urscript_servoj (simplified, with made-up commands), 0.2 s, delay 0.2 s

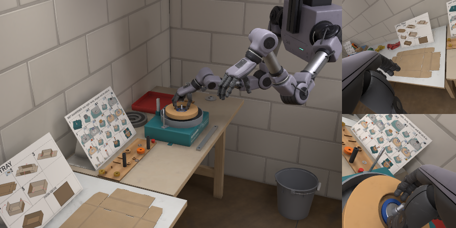R joints 10 -3 90 -18 -56 20, 570 -286 155, 15 -4 -99, 95 -29 15, 39, tips 15 20 124, 23 74 125, 5 74 125, -11 40 66, -27 38 60. L joints 54 27 96 28 -112 3, 593 425 527, 0 0 -100, -100 0 0, 96, tips 15 12 123, 26 -105 124, 5 -106 125, -16 -106 122, -40 -102 103. Torso joints 663. Base. Camera 1286 1890 1202, -26 -86 -43, -96 29 -1
right: servoj([0.1791, -0.0567, 1.5653, -0.3069, -0.9796, 0.3512])
right: rq_move(152)
right: set_thumb([0.015, 0.020, 0.124])
right: set_index([0.023, 0.074, 0.125])
right: set_middle([0.005, 0.074, 0.125])
right: set_ring([-0.011, 0.040, 0.066])
right: set_little([-0.027, 0.038, 0.060])
left: servoj([0.9357, 0.4715, 1.6835, 0.4901, -1.9605, 0.0551])
left: rq_move(0)
left: set_thumb([0.015, 0.012, 0.123])
left: set_index([0.026, -0.105, 0.124])
left: set_middle([0.005, -0.106, 0.125])
left: set_ring([-0.016, -0.106, 0.122])
left: set_little([-0.040, -0.102, 0.103])
set_torso([0.663])
set_base([0.000, 0.000, 0.0000])

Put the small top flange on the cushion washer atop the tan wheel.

right: servoj([0.1760, -0.0612, 1.5868, -0.3070, -0.9967, 0.3441])
right: set_ring([-0.011, 0.041, 0.066])
set_base([0.000, 0.000, -0.0004])
